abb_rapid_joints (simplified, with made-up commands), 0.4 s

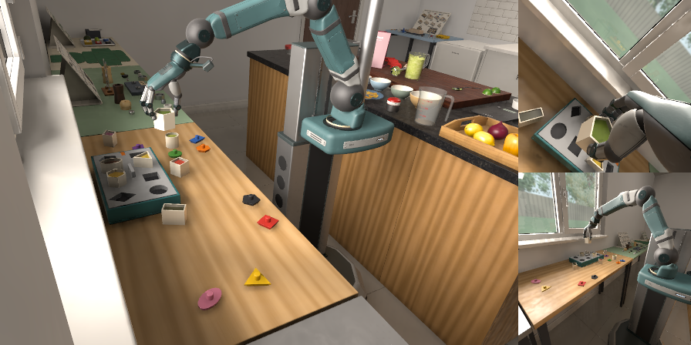R joints 94 24 85 33 -4, 29 -633 270, -4 0 -100, -2 -100 0, 45, tips 15 16 124, 24 76 125, 6 76 125. Torso joints 635. Base. Camera 1020 -888 643, -76 44 -48, 47 88 5
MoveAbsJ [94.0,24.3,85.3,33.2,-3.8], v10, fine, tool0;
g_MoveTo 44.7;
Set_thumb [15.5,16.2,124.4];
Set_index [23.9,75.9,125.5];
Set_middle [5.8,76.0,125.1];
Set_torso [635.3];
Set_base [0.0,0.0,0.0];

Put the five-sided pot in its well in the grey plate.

MoveAbsJ [94.0,24.3,85.3,33.2,-3.9], v150, fine, tool0;
g_MoveTo 29.7;
Set_thumb [16.3,32.3,122.2];
Set_index [22.9,67.6,124.3];
Set_middle [6.8,68.0,123.1];
Set_base [-50.5,0.2,-0.2];
